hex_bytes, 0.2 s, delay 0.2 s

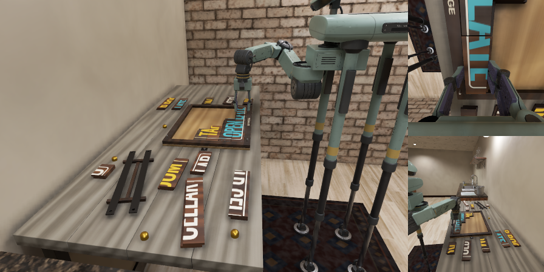R 177 438 1258, 0 100 0, -98 0 19, 48. Base. Camera 479, -2 42 91, 100 4 0

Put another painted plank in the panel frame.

800800800800800800772800800800
